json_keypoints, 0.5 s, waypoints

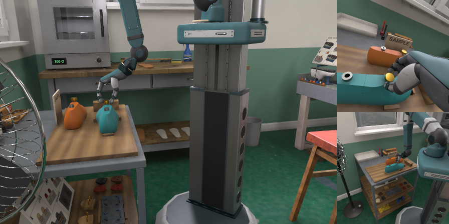R 362 -299 109, 32 8 -94, 32 -95 3, 23, tips 15 28 124, 25 67 125, 7 65 123. Base. Camera 1130 513 369, -80 -53 -28, -55 84 -1
{"arm": {"points": [323.8, -308.9, 221.9, 355.2, -279.1, 107.9, 368.8, -319.8, 109.1], "thumb": [15.2, 27.8, 123.9], "index": [24.6, 66.9, 125.2], "middle": [7.2, 64.6, 123.5]}, "base": [0.0, 0.0, 0.000]}

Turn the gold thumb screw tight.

{"arm": {"points": [324.3, -308.8, 228.2, 354.4, -274.4, 114.2, 371.1, -323.9, 115.6], "thumb": [15.1, 23.2, 123.9], "index": [23.6, 70.9, 125.2], "middle": [6.2, 70.8, 124.6]}}
